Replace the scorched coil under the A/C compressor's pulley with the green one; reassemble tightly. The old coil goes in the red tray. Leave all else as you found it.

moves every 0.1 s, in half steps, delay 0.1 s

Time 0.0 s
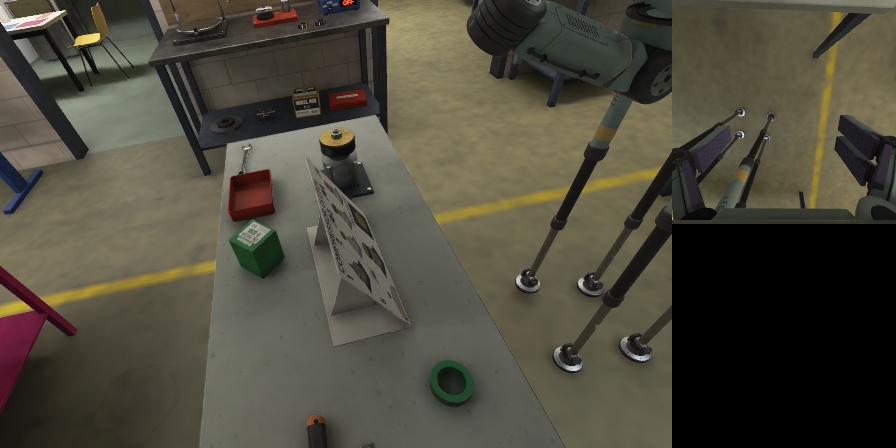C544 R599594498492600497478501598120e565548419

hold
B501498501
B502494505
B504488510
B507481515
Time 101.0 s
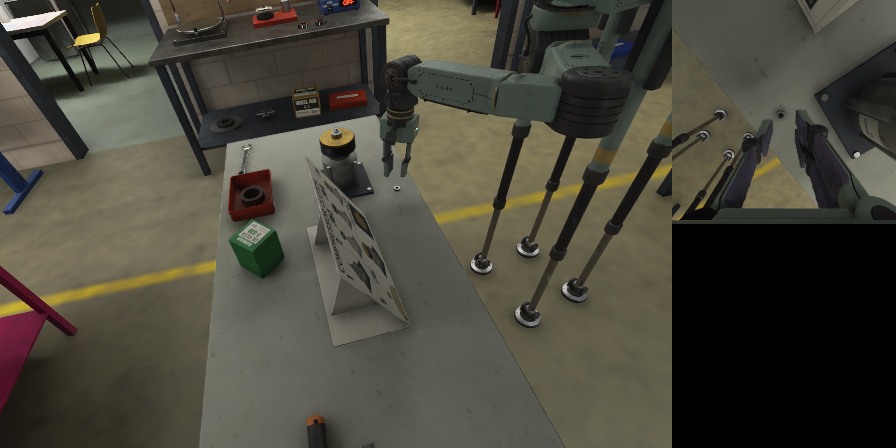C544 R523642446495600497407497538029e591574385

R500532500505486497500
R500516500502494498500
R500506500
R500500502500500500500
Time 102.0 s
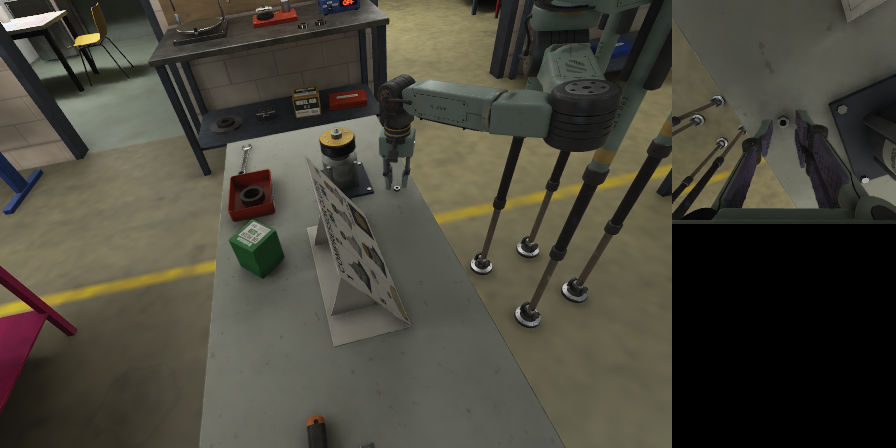C544 R524650446500600500404500527029e590578385

R502520498
hold
hold
hold
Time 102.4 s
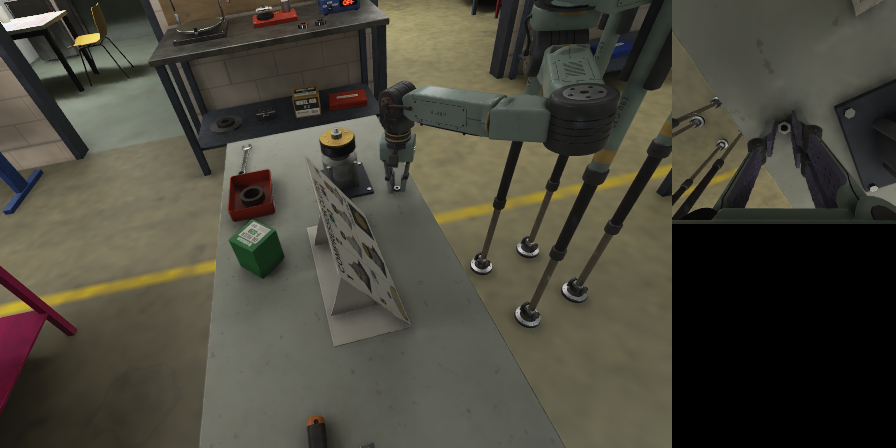C544 R524654446500600500404500527015e590580385

hold
R500500500500500500495
R500500500500500500504
hold
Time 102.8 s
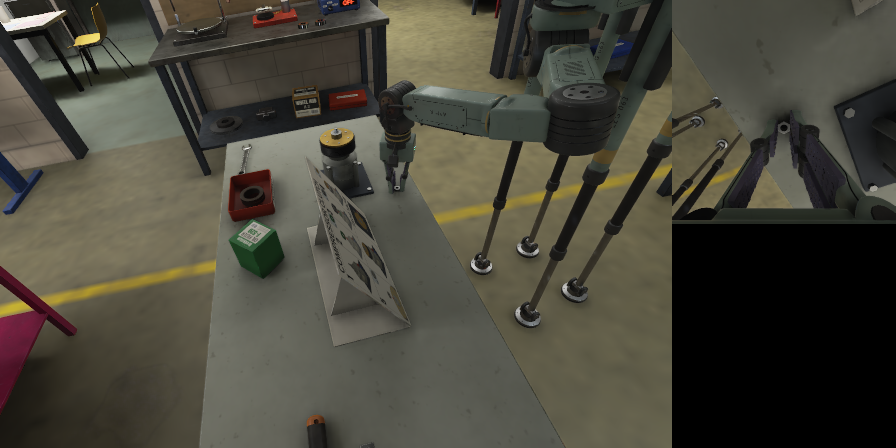C544 R524654446500600500404500527015e590580385

hold
hold
hold
R500478500500496500500
R498454500500492500500
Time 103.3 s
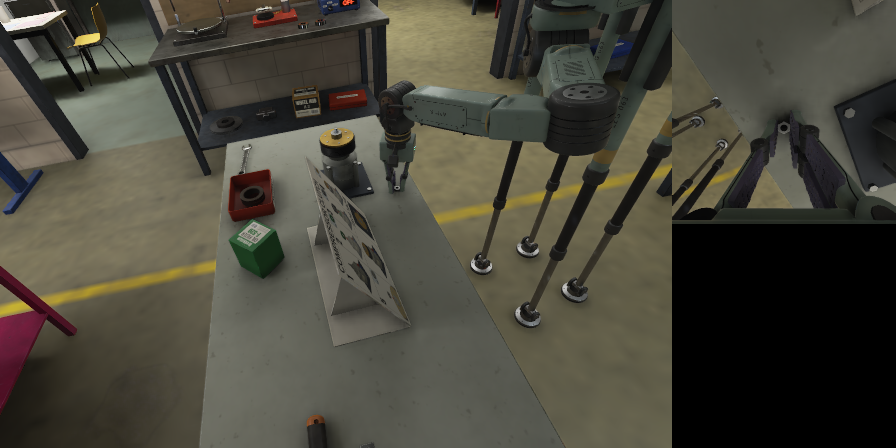C544 R524654446500600500404500527014e590580385

R496426501498486500500
R493410503500478498500
R487398504500472498500e492450511
R479398507500470500500e485454514
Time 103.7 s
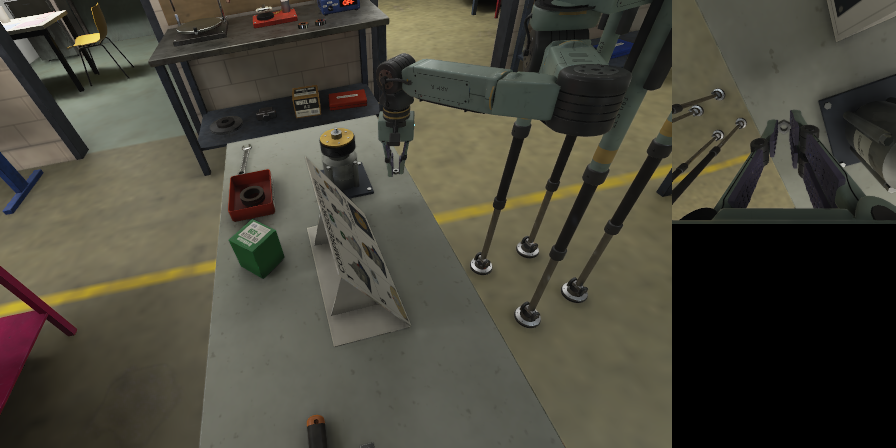C544 R523636446500600500401500514014e590572385

R465400512500468500500
R455406517500468500500
R444422519500470500500
R435438522500472500500
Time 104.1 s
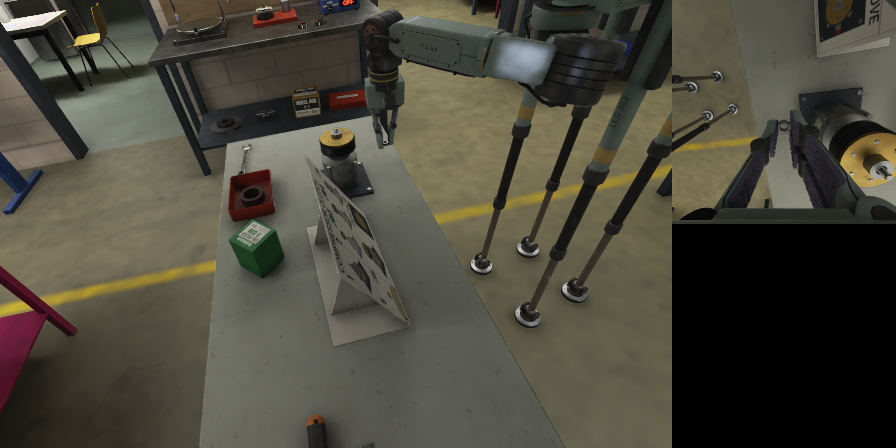C544 R515616449500600500400500491014e585561390

R440462520500478500500
R451480516500484500500
R449486516500486500500
R438486520500482502500
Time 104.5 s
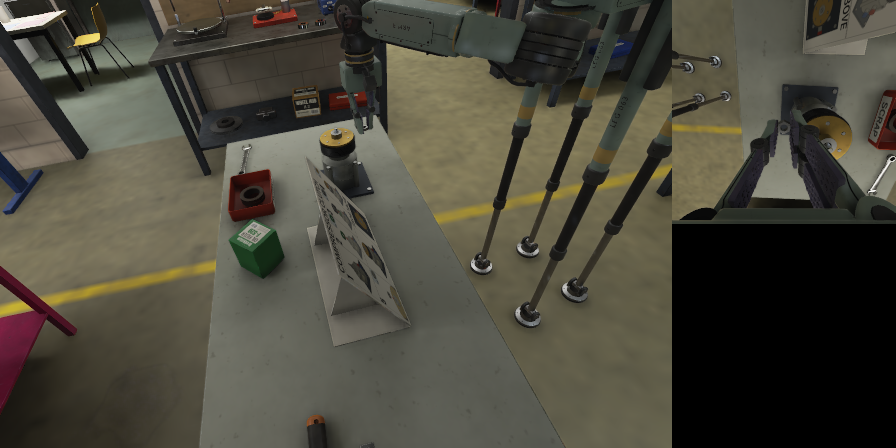C544 R503608453501600500403501476014e575555397

R429490524500478502500
R427494526500478502500
R444504519500482502500
R470512509500486502500
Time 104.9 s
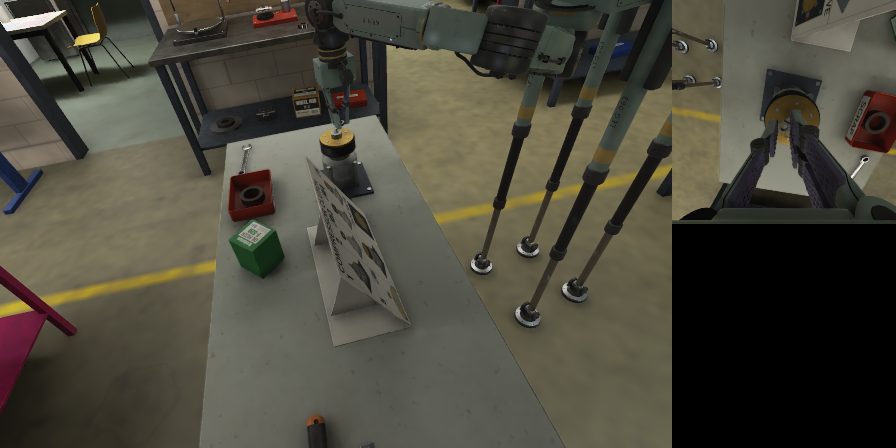C544 R488606458501600500408501461014e563553406

R489512502
R496506501500498500500
hold
R500502500
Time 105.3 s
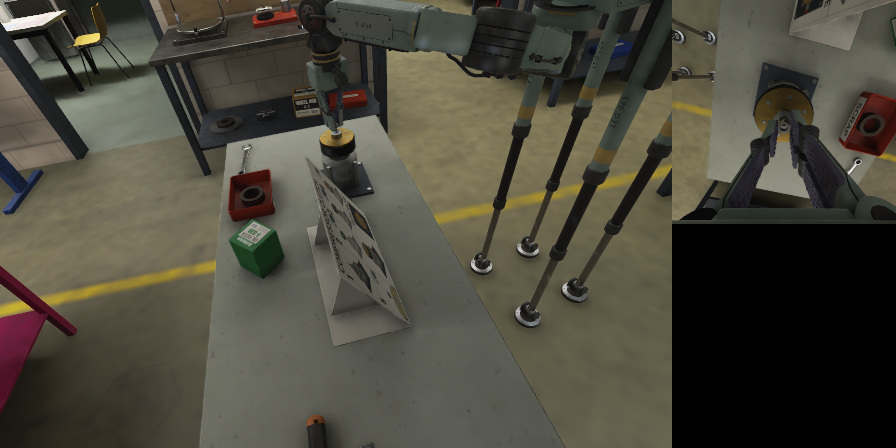C544 R485608459500600500410500457014e560554408

hold
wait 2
R500500498
R502502498
R502504498
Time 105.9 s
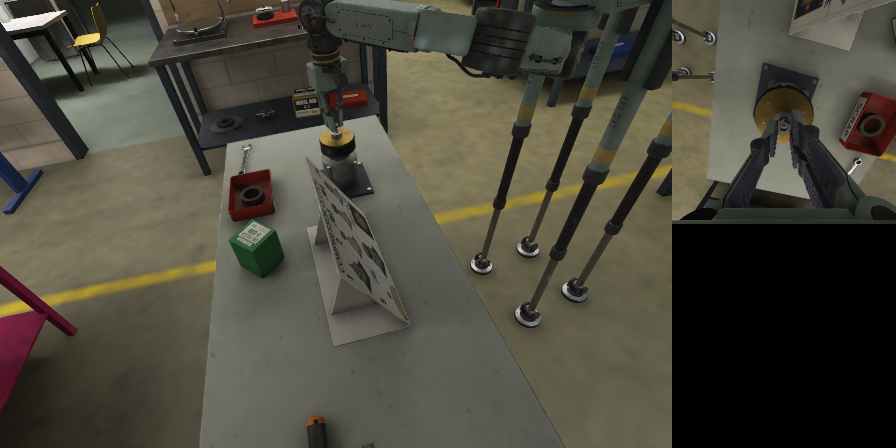C544 R485608459500600500410500457014e560554408

R500508498
R500510498
R500512500
R500510500
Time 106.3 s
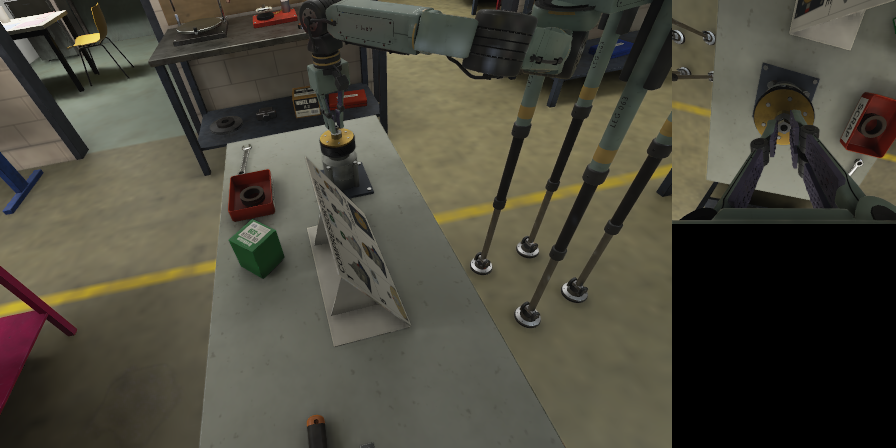C544 R486610458500600500410500457014e560555408

hold
R502502498
hold
hold
R500502498498522500500
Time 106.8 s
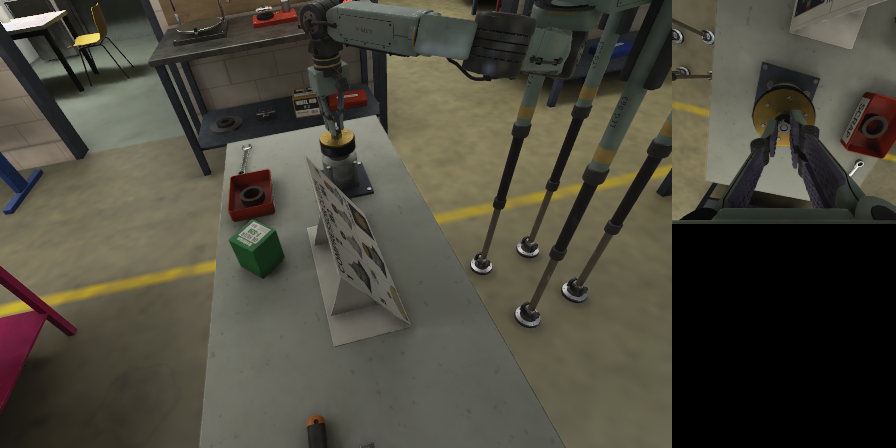C544 R486611459500600500410500457014e560555408

R500502498498550500500e497518495
R500502498500576500500
R500502498500594500500
R500502498500606500500
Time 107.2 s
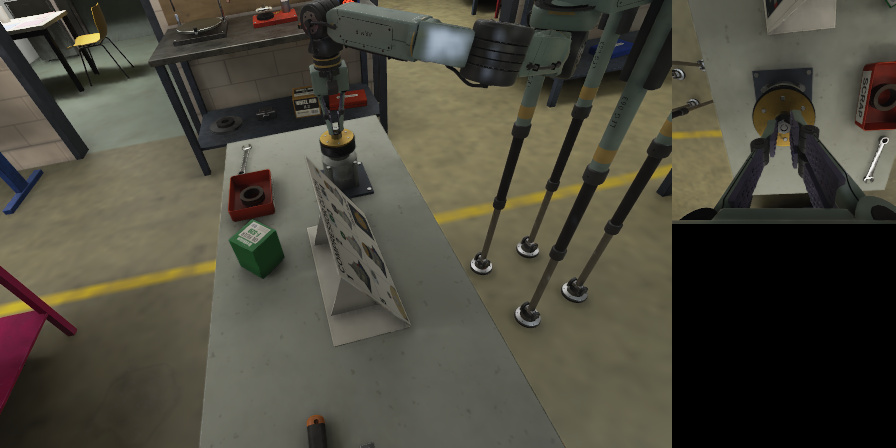C544 R486611459500600500400500497014e559558407

R500502498500608500500
R500502498498608500500
R500502498500608500500
R500502498500606500500
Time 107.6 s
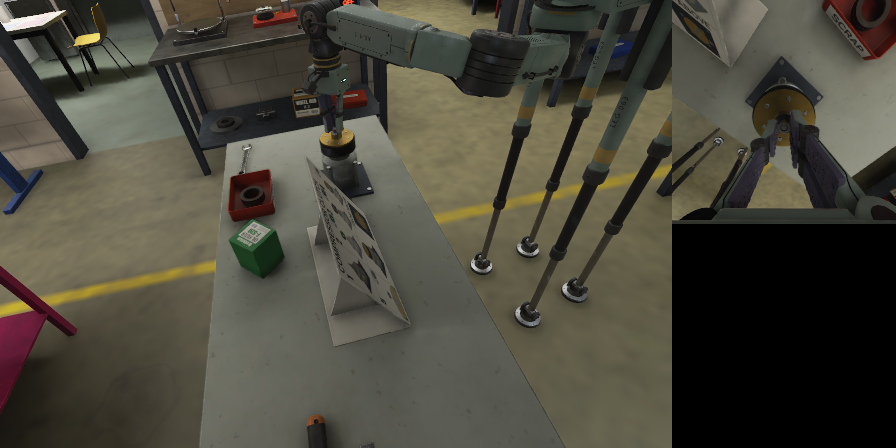C544 R486611459500600500428500569014e558562406

R500502498500608500500
R500502498500610500500
R500502498498608500500
R500502498498606500500e502496500
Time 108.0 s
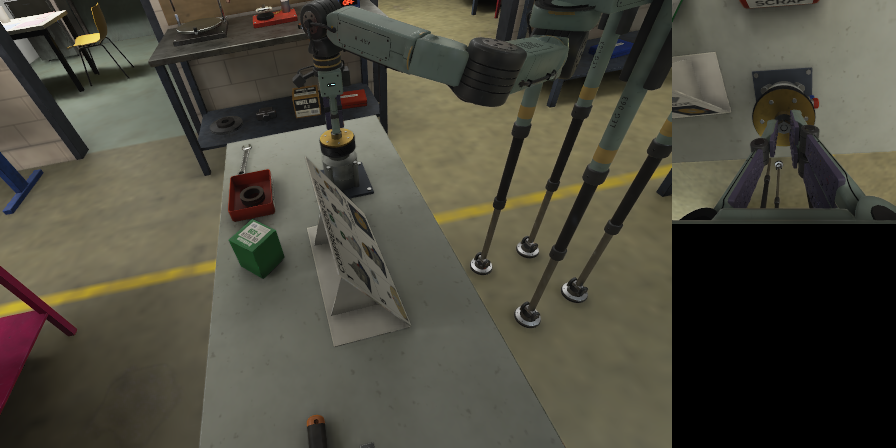C544 R486611459500600500498500600014e558565406

R500502498500606500500
R500502498500610500500
R500502498498608500500
R500502500498608500500e500492502
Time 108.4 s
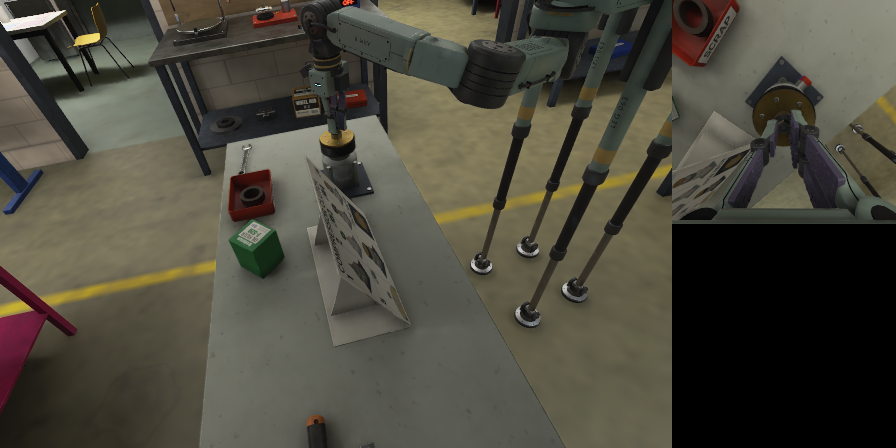C544 R486611458500600500576500565014e557567406

R500502498500608500500e504484501
R500502498500606500500
R500502498498606500500
R500502498498606500500
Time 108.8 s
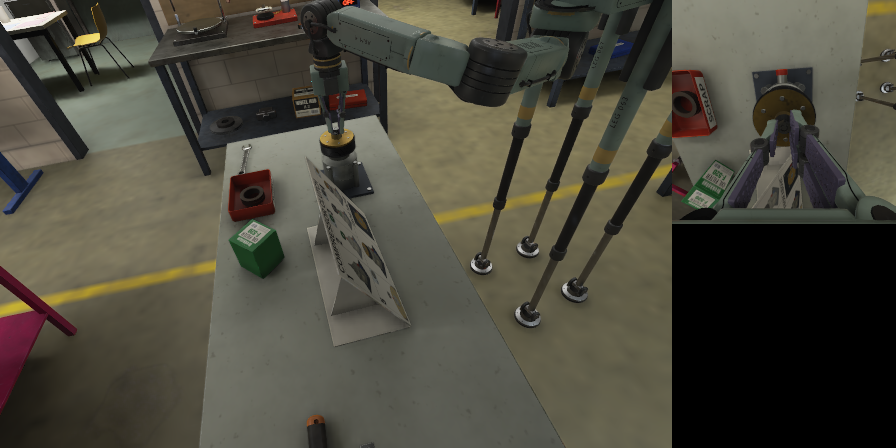C544 R486611458500600500600500501014e558566406

R502502500498606500500e502490500
R502502500498606500500
R502502498498606500500
R502502498500606498500
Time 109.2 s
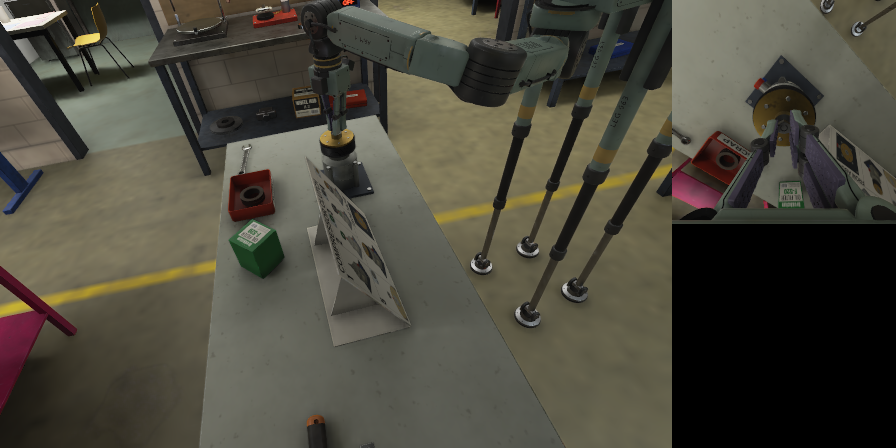C544 R486611459499600500571500430014e558566406

R502502498498608498500e498502502
R502502498498606500500e504480503
R502502498498602500500
R502502498498588498500
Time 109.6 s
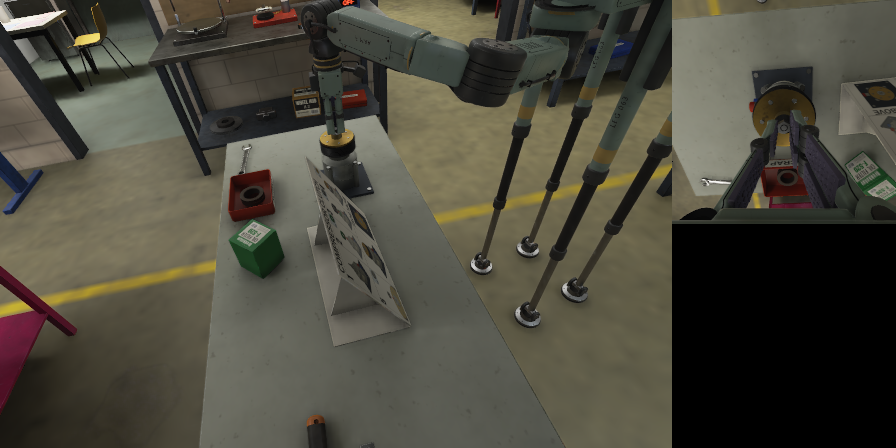C544 R486611459499600500501500400014e558566406

R502502498498564498510
R502502498498536500509
hold
hold
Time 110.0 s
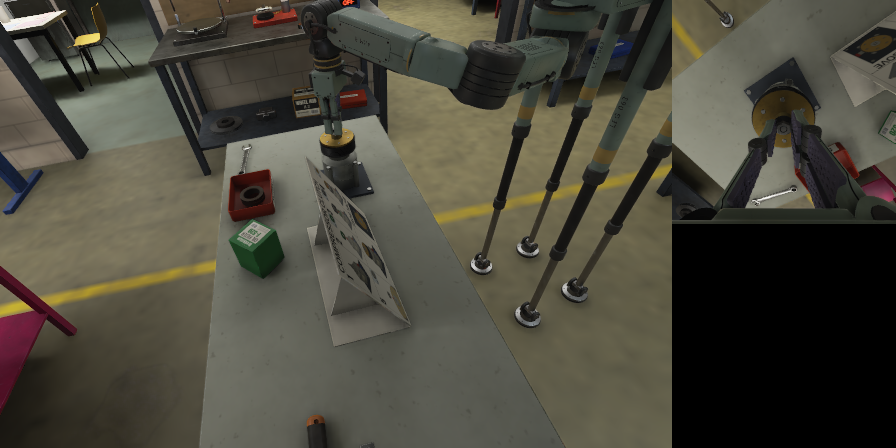C544 R486611458499600499462499408022e557567406

hold
hold
hold
R500500500500462500500
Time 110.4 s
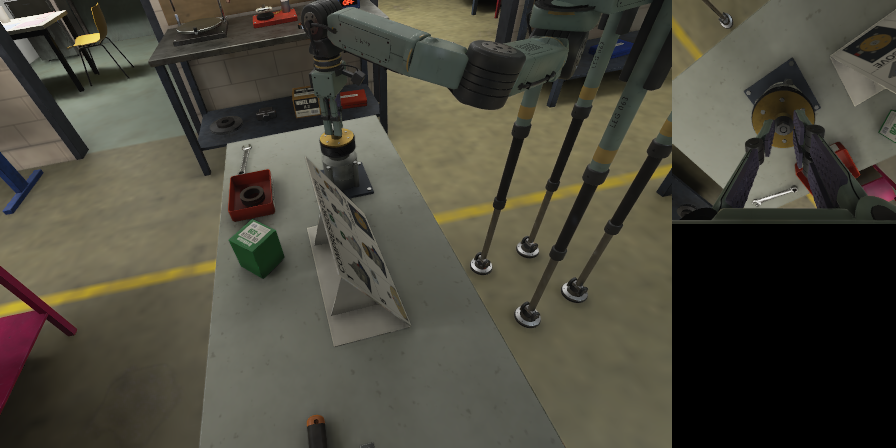C544 R486611458500600499462499408024e557567406

R500500500502424500500
R500500500502402500500
R500500500500394500500
R500498500500388500500
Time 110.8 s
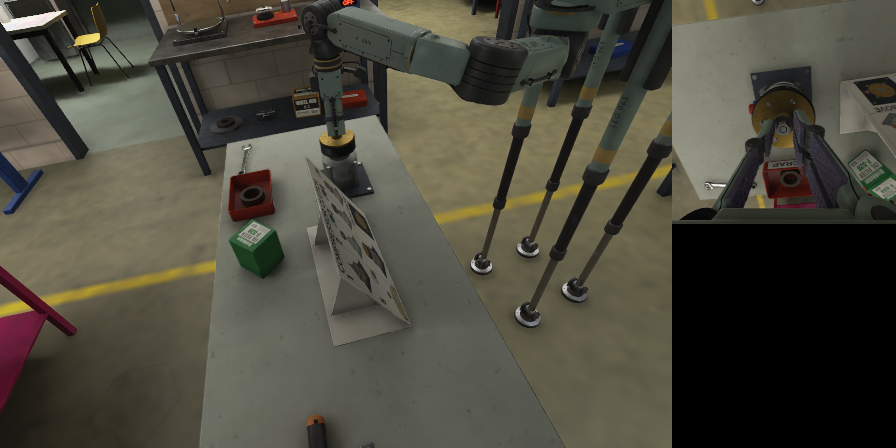C544 R486611458500600500516500401023e558565406

R500500502500386500500
R500500500500390500500
R500500502500388500500
R500498500500386500500
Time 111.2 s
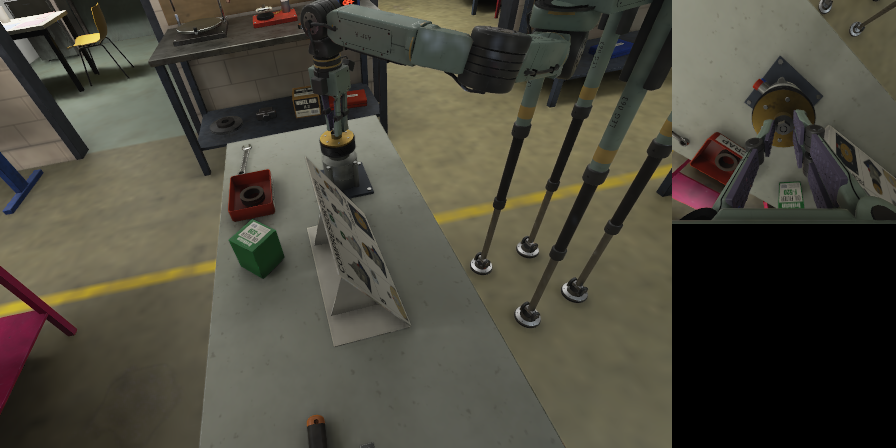C544 R486611459500600499584500446023e559561407

R500498500500390502500
R498500500502388502500
R498500502502386500500
R498500500500388500500e500496502
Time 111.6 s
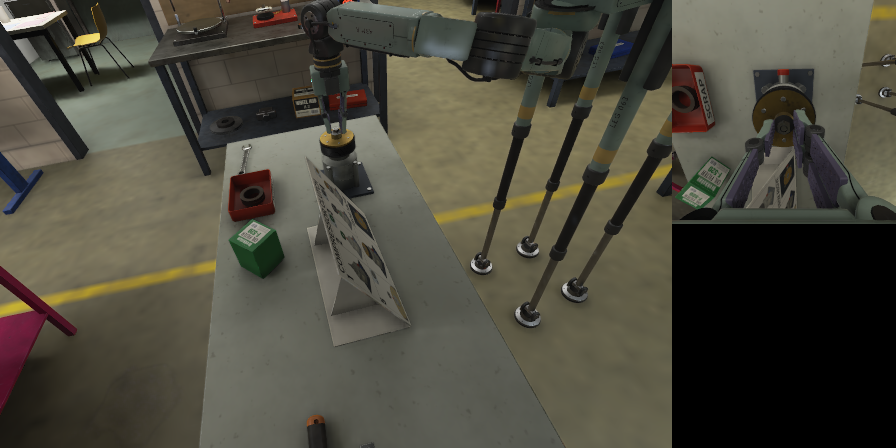C544 R485611459500600500597500526024e560556408

R498500500500390500500
R498500500500390500500e502492502
R498498498500390500500e498504500
R500500498500388500500
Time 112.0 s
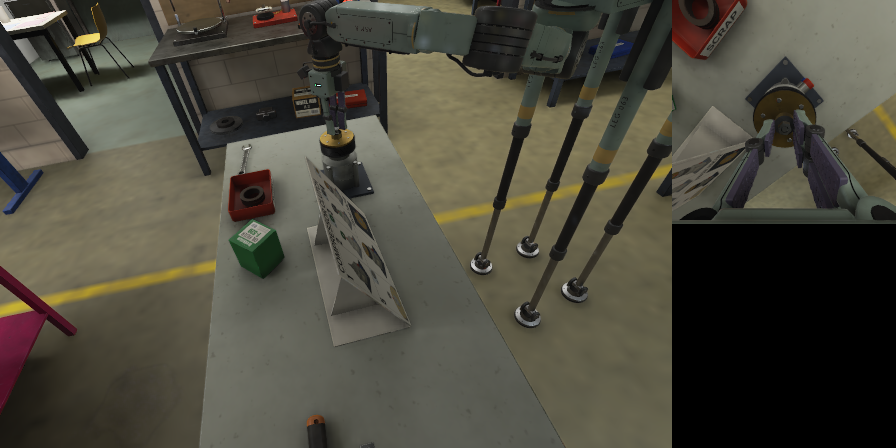C544 R485611459500600500546500589023e560554408

R500502498500390500500e504494501
R500500498500388502500e500504498
R500500498500386500500
R501500496500388500500e500502498
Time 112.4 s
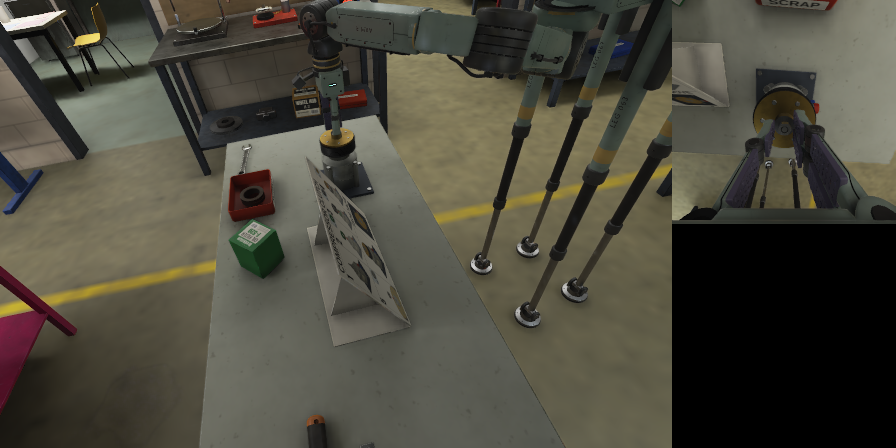C544 R485611458500600500456500590023e560554408

R500498498500390500500e501506496
R502500498500388500500
R502500498500386500500e502498498
R502500498500386500500e503504496
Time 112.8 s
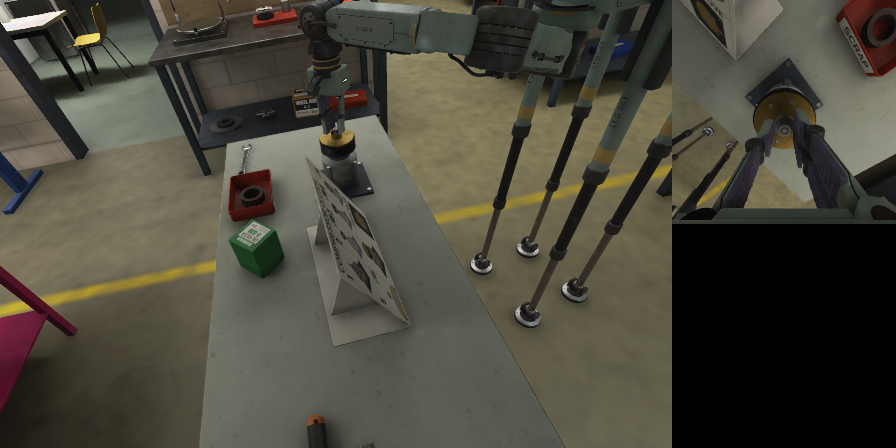C544 R485611458500600500408500539023e561553408

R502500498500388500500
R504500501500396500500
R504498501500412500487e508482503
R502500500500448500500
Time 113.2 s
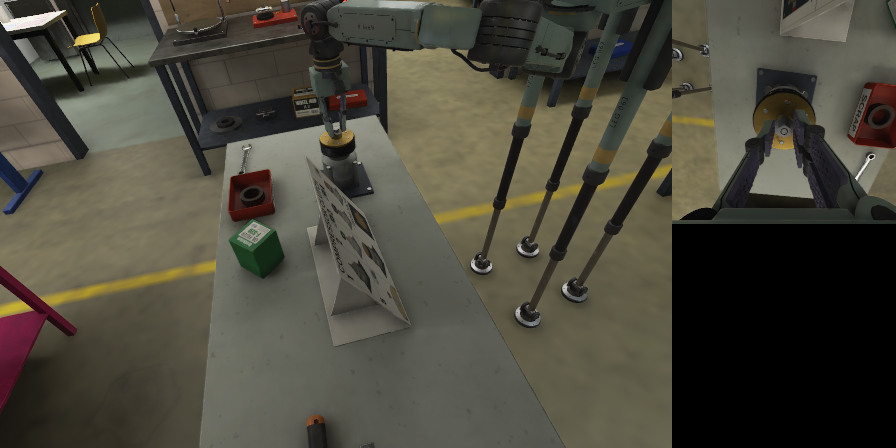C544 R486611458500600500407500462024e562551408

R500500500500492500500
R498500500500546500500
R496500499500590500500
R496500499500612500500
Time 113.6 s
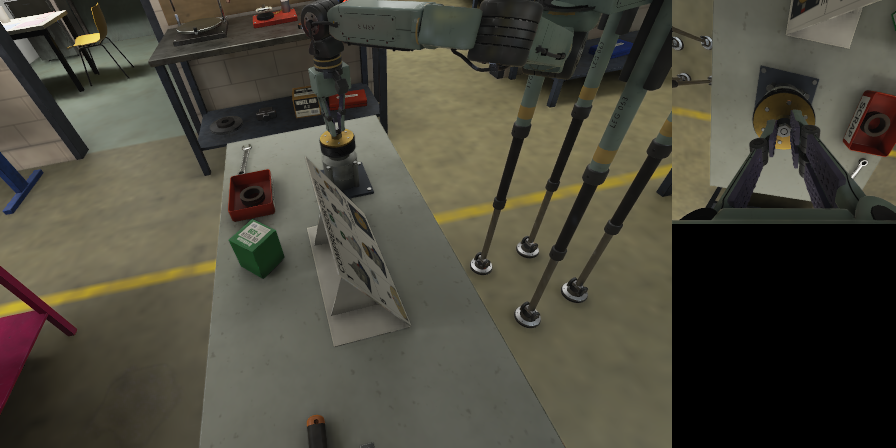C544 R486611457500600500402500480015e561553408

R496500499500614500500
R498500502500612500500
R498500502500612500500
R498500502500614500500
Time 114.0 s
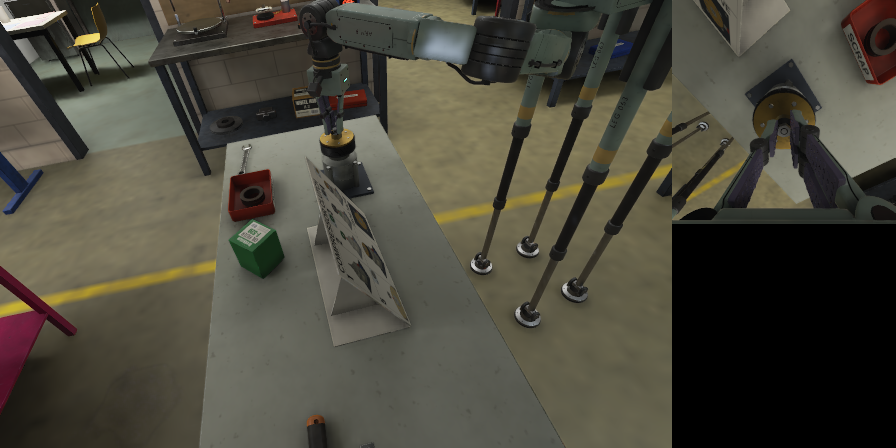C544 R485611458500600500414500551015e560557407

R500500502500614500500
R500500502500612500500
R500500502500614500500
R502500502500614500500
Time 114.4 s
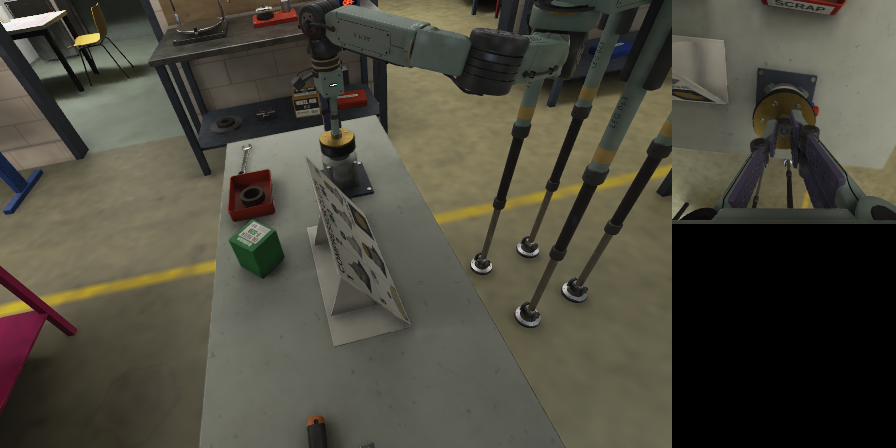C544 R485611458500600500481500598015e558561407

R502500502498612500500e492524499
R502500502498614500500
R504500503500614498500
R504500501500612498500e502494500
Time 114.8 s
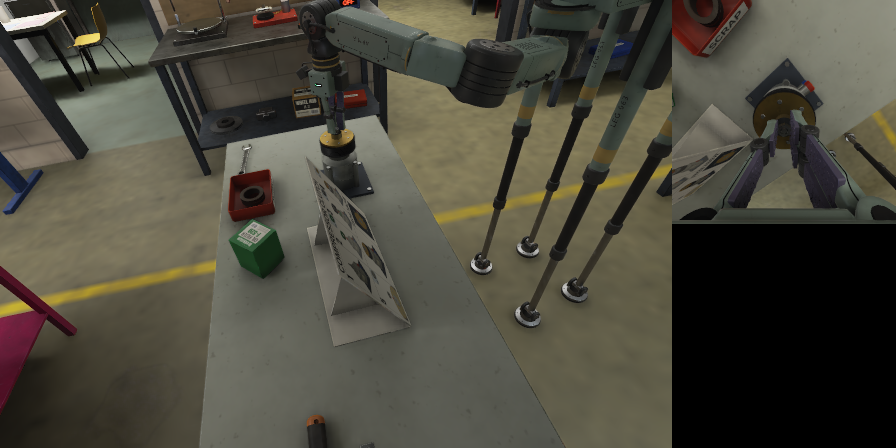C544 R485611459499600500560501580015e557566406

R504500501498612500500
R504500501498614500500
R504500499500614498500
R504500499500614498500e504492499
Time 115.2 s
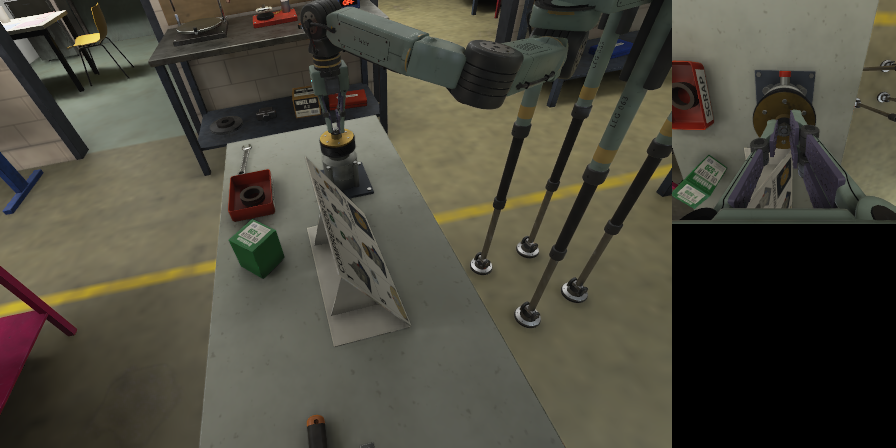C544 R485611459500600500600500509015e557567406

R504500499500614500500e509482497
R505500497498614500500
R505500497498614500500
R503500494498614500500e500506498
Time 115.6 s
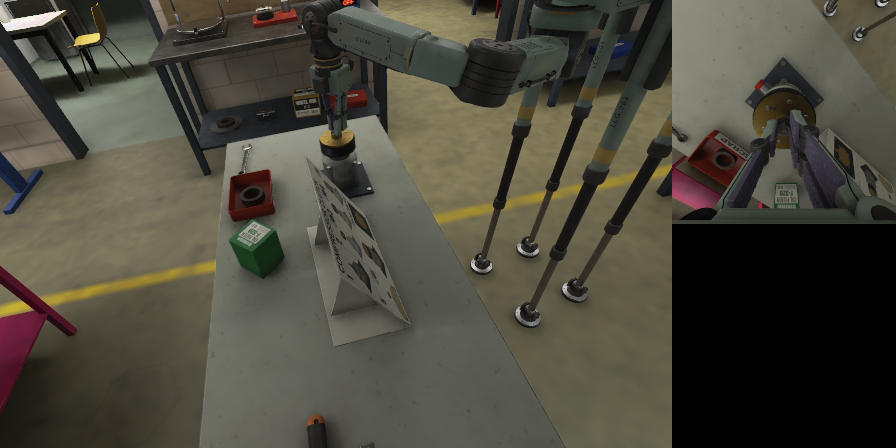C544 R486611459500600500574500432015e558566406

R503500494500614500500e506484499
R503500494498614500500
R501500494498610500500
R501500494498592498500
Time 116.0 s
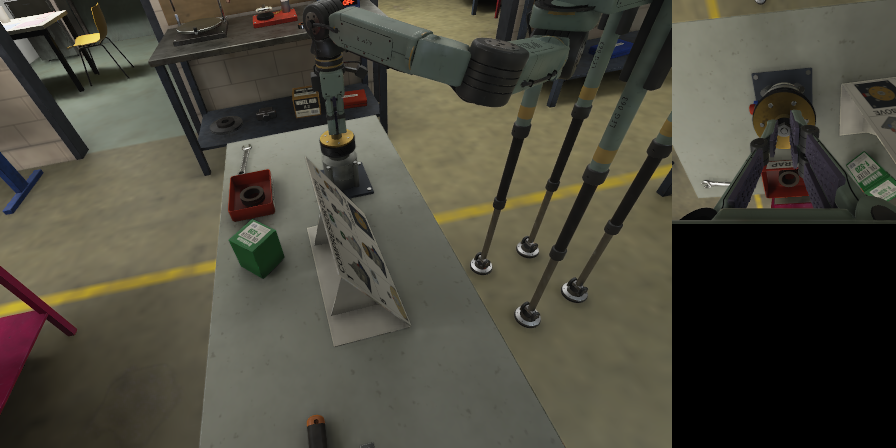C544 R486611459499600500499500400015e558565405

R501500496498570498510
R501500496498538500508
hold
hold
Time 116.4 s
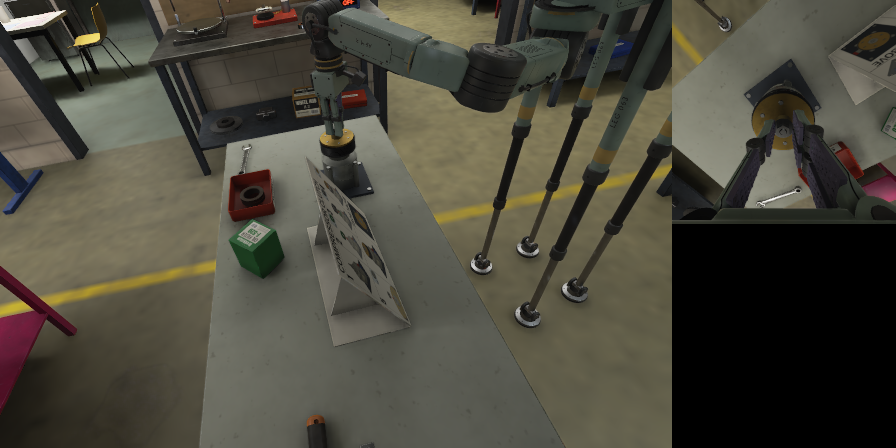C544 R487611458500600500458500409023e558568405

hold
hold
hold
R500500502500462500500
R502500502502424500500
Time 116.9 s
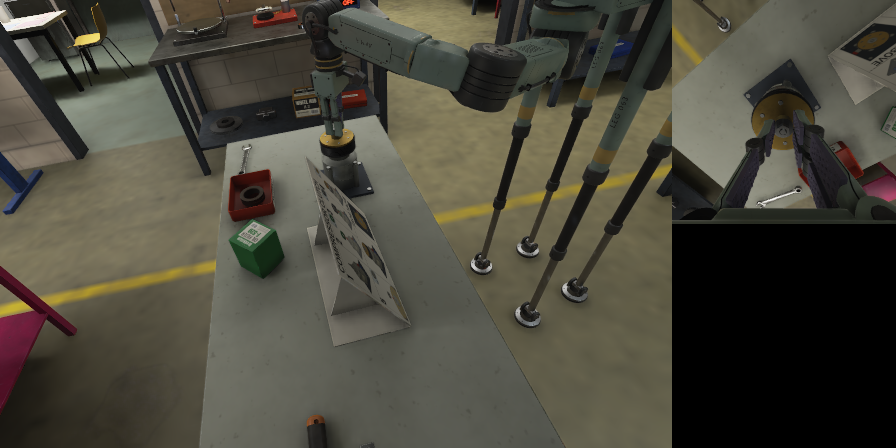C544 R487611458500600499458499409023e558567405

R501500504502404500500
R499500504500392500500
R499500504500388500500
R497498504500388500500
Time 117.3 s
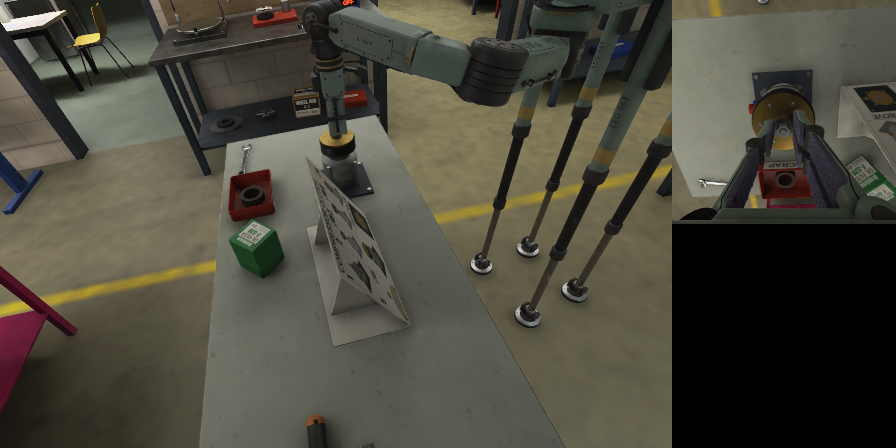C544 R487611459500600500523500403023e558565406

R498500502500386500500
R498500502500388500500
R498500502500388502500
R496500501500386502500
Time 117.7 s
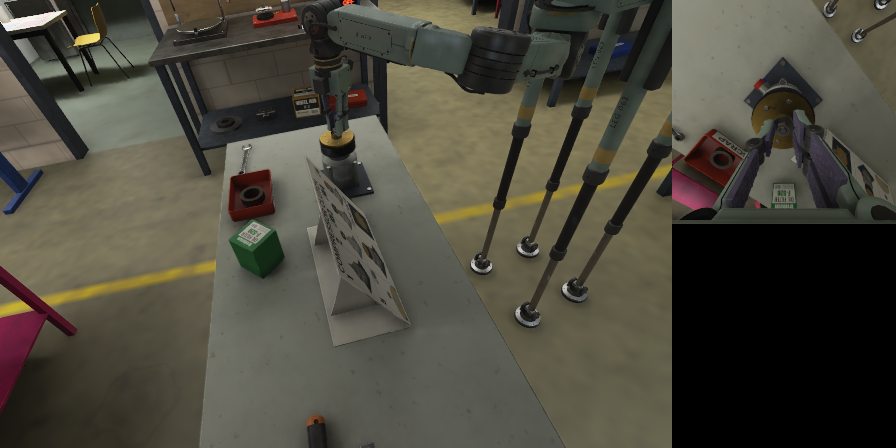C544 R486611459500600500587500451023e559560407

R496500501502386500500
R496500499502386500500
R496500497500386500500
R498498498500386500500e500494502
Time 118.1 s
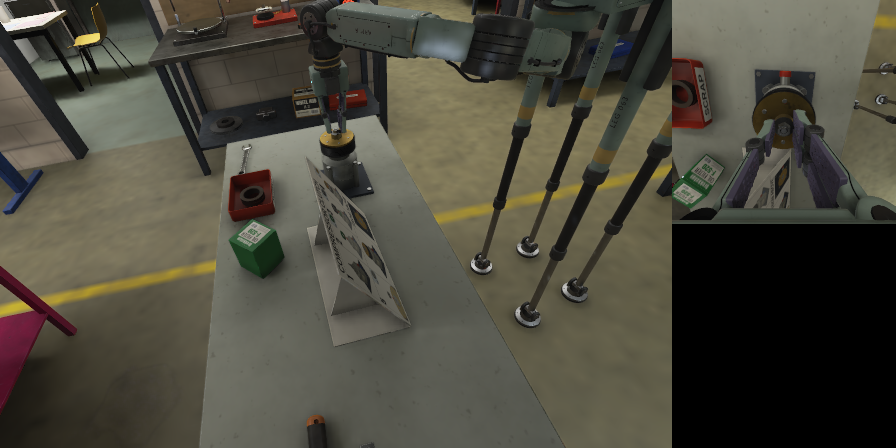C544 R485611459500600500595500532023e560555408

R498498498500386500500
R496502497500388500500e502498500
R498500498500386502500e498510498
R498500498500388502500
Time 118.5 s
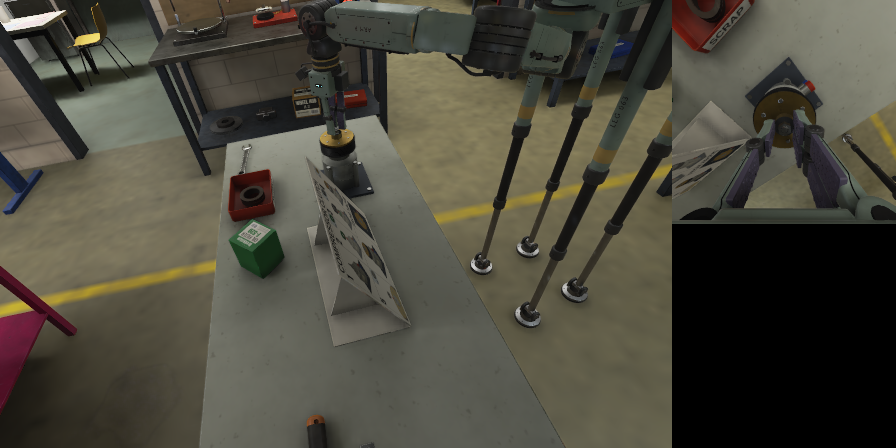C544 R485611459500600500539500592023e560554409

R501500496500386500500e504492501
R501500496500386500500e501504496
R501500496500386500500
R503500496500386500500e503502496
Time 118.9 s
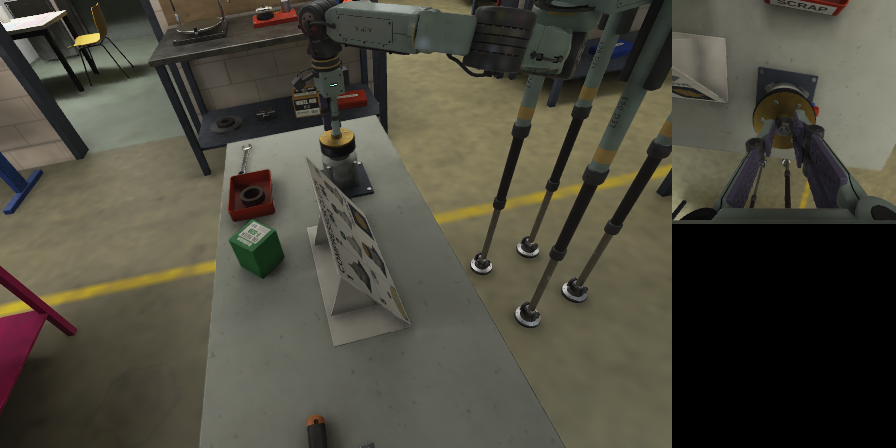C544 R485611458500600500458500591023e560554408

R505500497500388500500e503508494
R504500499500388500500
R502500498500384500500e504496499
R504500501500386500500e503504496
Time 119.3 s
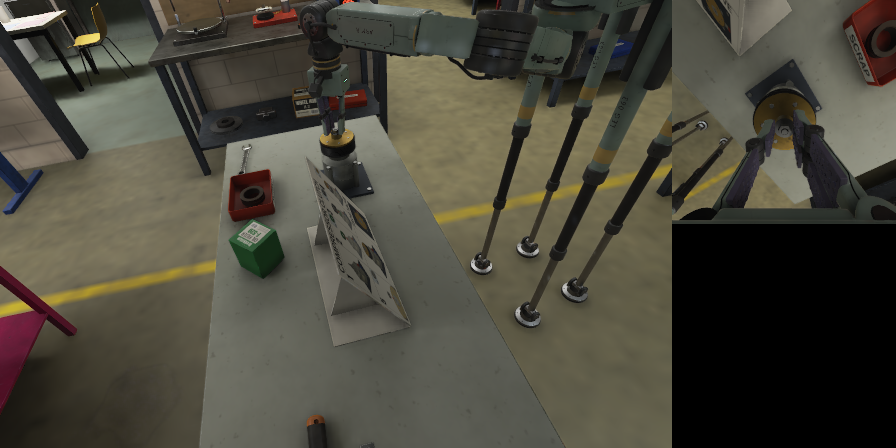C544 R485611457500600500402500520023e561554408

R504500501500396500500
R502500500500412500487
R502500500500448500500
R500500500500492500500
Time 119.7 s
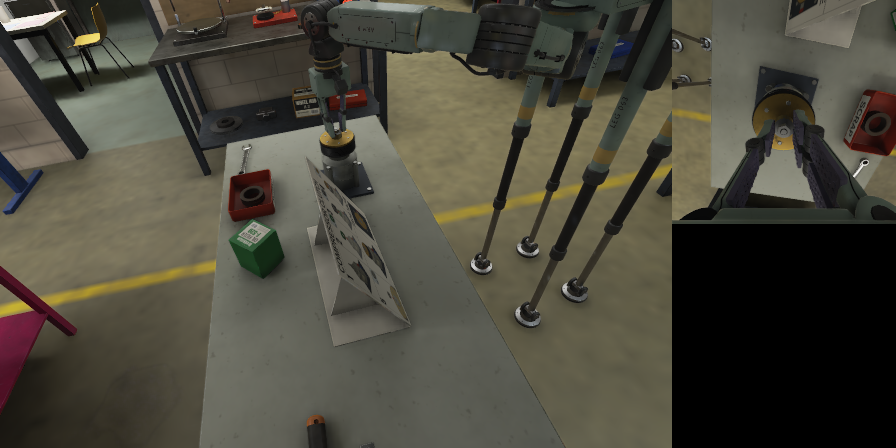C544 R486611457500600500410500456023e561552408

R498500500500546500500
R496500499500590500500
R496500499500610500500
R496500499500614500500
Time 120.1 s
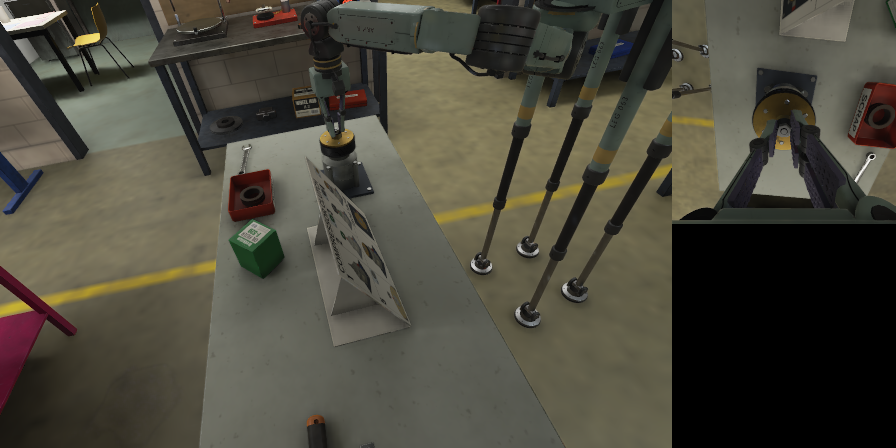C544 R486611458500600500402500480016e561554408

R496500499500612500500e491530494
R498500502500612500500
R498500502500612500500
R498500502500614500500
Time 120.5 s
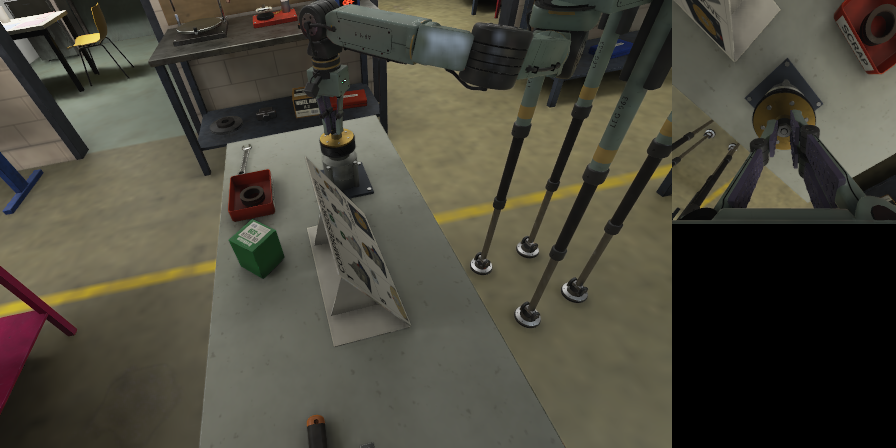C544 R485611458500600500420500560015e559560407

R500500502500614500500
R500500502500614500500
R500500502500612500500
R502500502500612500500
